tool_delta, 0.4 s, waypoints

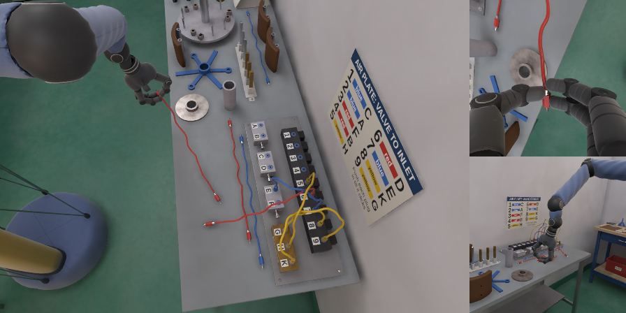R -301 898 740, 27 96 10, -86 28 -42, 2, tips 0 -15 159, 15 6 161, -15 13 161. Base. Camera 1041, -1 88 47, 100 1 0

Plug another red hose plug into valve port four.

R498415533523507481498t500510494i500492495m500491495 B500500500
